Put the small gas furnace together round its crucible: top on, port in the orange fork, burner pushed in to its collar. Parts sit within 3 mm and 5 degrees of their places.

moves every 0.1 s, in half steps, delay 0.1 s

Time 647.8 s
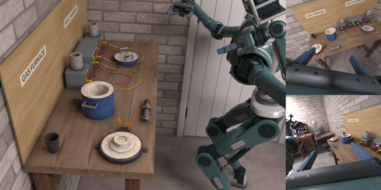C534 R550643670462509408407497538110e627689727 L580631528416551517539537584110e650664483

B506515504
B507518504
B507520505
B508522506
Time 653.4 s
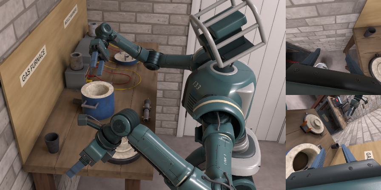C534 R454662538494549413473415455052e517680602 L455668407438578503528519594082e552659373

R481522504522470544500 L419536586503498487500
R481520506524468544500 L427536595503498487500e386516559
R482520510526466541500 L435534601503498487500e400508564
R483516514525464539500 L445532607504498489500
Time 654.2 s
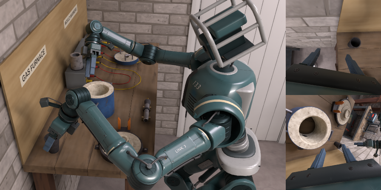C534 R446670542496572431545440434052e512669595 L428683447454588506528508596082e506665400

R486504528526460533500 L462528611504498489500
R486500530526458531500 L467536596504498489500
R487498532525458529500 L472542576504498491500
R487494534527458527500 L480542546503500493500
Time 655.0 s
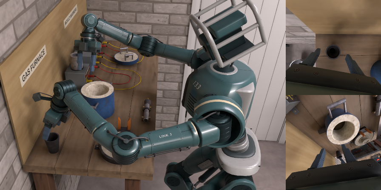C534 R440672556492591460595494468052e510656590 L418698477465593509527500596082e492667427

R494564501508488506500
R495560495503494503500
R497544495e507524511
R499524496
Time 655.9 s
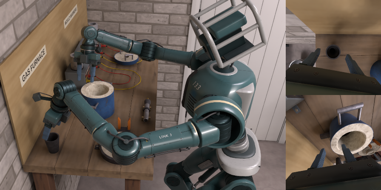C534 R439685556491593464597500476052e511664593 L418698477465593509527500596082e492668427

L497542503
L491548504
L488544503
L488534503500500500488
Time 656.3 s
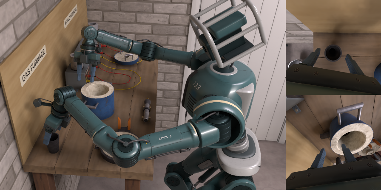C534 R439685556491593464597500476052e510664593 L417706478466594509527500596082e492671427

L490526502
L492520502
L496510501
L498502502
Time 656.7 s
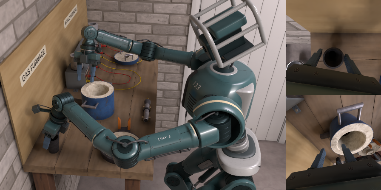C534 R439685556491593464597500476052e510664593 L415712478466594509527500596070e492673429

hold
L500500500500500500461
hold
L500500500
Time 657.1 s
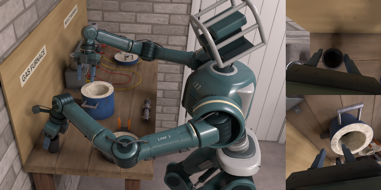C534 R439685556491593464597500476052e510664593 L415712478466594509527500596068e492674429

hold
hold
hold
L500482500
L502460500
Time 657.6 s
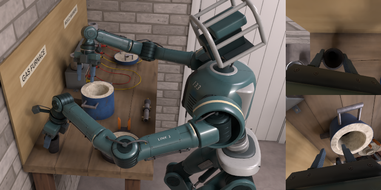C534 R439685556491593464597500476052e510664593 L415712478466594509527500596057e492674429

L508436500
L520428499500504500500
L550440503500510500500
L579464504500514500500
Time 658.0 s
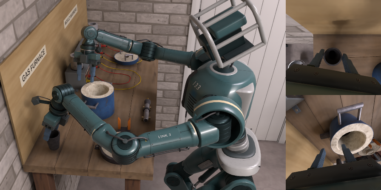C534 R438685556491593464597500476052e510664593 L416702478466594510527500596058e491668428

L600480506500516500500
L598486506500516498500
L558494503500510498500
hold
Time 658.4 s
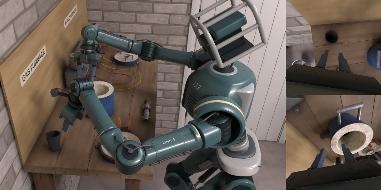C534 R439685556491593464597500476052e510664593 L435693480466593514539500592031e496669417

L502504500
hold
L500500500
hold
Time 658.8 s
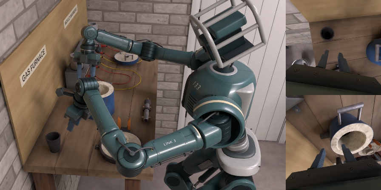C534 R439685556491593464597500476052e510664593 L438693480467593514540500592031e496669416

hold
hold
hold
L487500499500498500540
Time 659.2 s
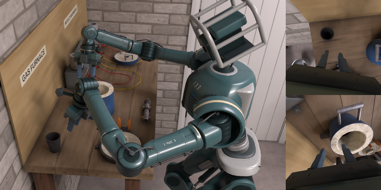C534 R439685556491593464597500476052e510664593 L438693480467593514540500592031e496669416

L472498496500496500540
L453498492500492500540
L439502492500490500539
L437514494500488502500
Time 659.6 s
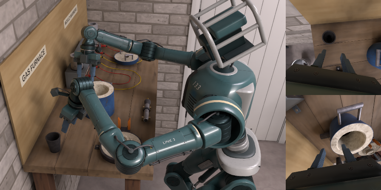C534 R439685556491593464597500476052e510664593 L432693479467594513537500593052e495668419

L446526496500488502500
L465530498500490500500
L482524500500494500500
L492512500
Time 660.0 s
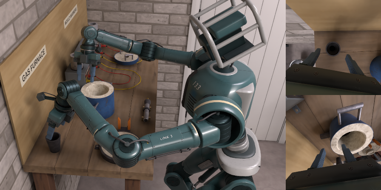C534 R438685556491593464597500476052e510664593 L421698478467594510529500596082e493668425

L498504498
hold
hold
L494516501500498500500
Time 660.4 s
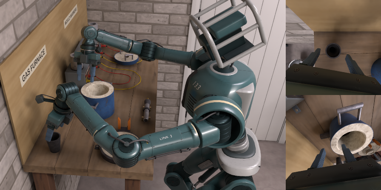C534 R439685556491593464597500476052e510664593 L420700478466594510528500596082e492669425

L489532505
L485544506
L485546506500500500488
L487538505
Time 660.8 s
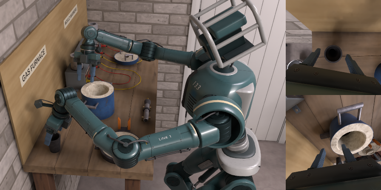C534 R439685556491593464597500476052e510664593 L417707478466594510527500596081e492671427

L490526502500500502500
L496514501
hold
hold
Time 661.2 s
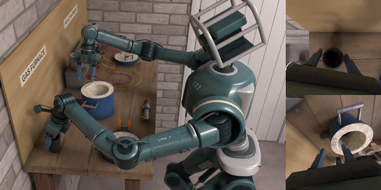C534 R439685556491593464597500476052e510664593 L416712479466593510527500596070e492674428

L500500500500500500461
hold
hold
hold
hold
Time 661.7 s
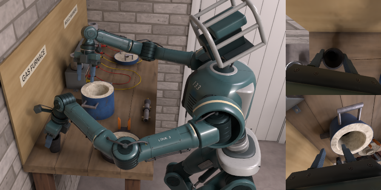C534 R439685556491593464597500476052e510664593 L416712479466593510527500596057e492674428

hold
L500482500
L500460500
L506436501
L519428502500502500500
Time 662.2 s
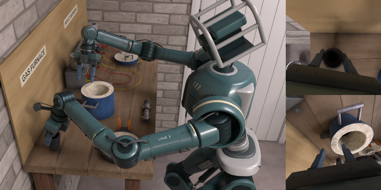C534 R438685556491593464597500476052e510664593 L416708479465593510527500596057e492672428

L548440503500508500500
L579460504500514498500
L597476504500518498500
L606484504500518498500
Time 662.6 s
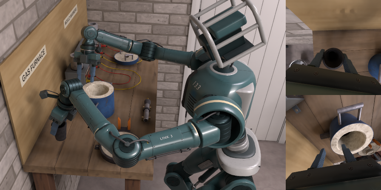C534 R439685556491593464597500476052e510664593 L426695480466593512533500595057e493668423

L608486506500518498500
L609486508500520498500
L610486507500520498500
L612486505500520498500
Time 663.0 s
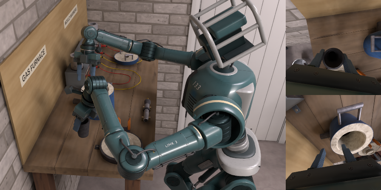C534 R439685556491593464597500476052e510664593 L448691481468593516545500589057e498669412

L608484506500520498500
L604486507500518498500
L592500506500518498500
L573516504500518498500
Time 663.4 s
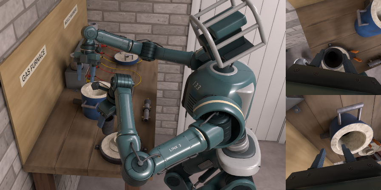C534 R439685556491593464597500476052e510664593 L471687483470593520558500582057e502669406

L544528502502514498500
L517532502502508498500
L504522501500506498500
hold
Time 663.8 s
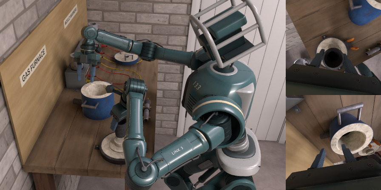C534 R439685556491593464597500476052e510664593 L482692484473593524565500576057e504672403

L500500500
hold
L500502500
L502512502500500502500
L505522503
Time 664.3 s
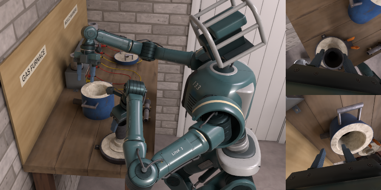C534 R439685556491593464597500476052e510664593 L482694484474594523566500575057e504672403

L503522503
L500518502
L502516500
L502514500
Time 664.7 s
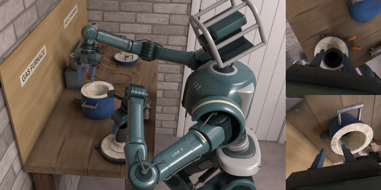C534 R439685556491593464597500476052e510664593 L482698485473593524566500575057e505674403

hold
L500504500502500500500
hold
hold
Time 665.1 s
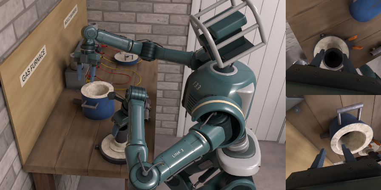C534 R439685556491593464597500476052e510664593 L482699484472593524566501575057e506675402

L500500500
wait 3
R499512494 L500502500500500500514
R499528488 L500504502
R500546482
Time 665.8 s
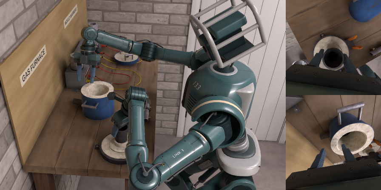C534 R438687555491593464597500476052e510664593 L482700484472593524566500575065e506675402

R499556478 L502498500
R499552480 L505484495
R498542482500502500488 L508468490
R499532488 L512446481498498500500
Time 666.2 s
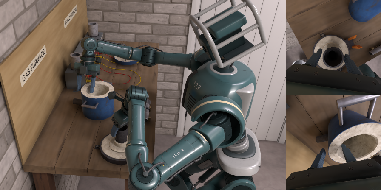C534 R438697551491593464597500476052e511671593 L483698484473593524566500575071e506675402

R498522492500500500460 L513434466498494498500
R499512496500500500460 L499444441500484500500
L481460416500476500500
L469474402500470500500
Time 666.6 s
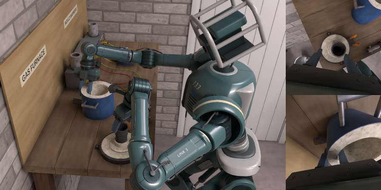C534 R438702549491593464597500475026e511674592 L484685474471593522560500580071e508669398

L466480399500468498500
L466482399500468498500
L466482399500468500500
L468482398500468500500
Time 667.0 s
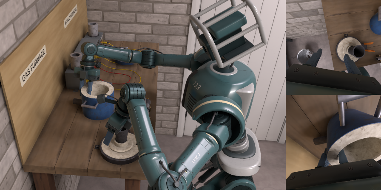C534 R438702549491593464597500475026e511674592 L477681452467593514540500592071e521666386

L468484398500468500500
L468482397498468500500
L470482396498468500500
L474484403500470500500
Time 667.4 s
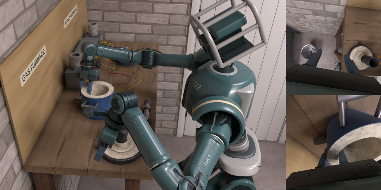C534 R438702549491593464597500475026e511674592 L471677429465593506517500599071e533663379

L475484411500472500500
L480488433498478500500
L488492456498486500500
L493496479
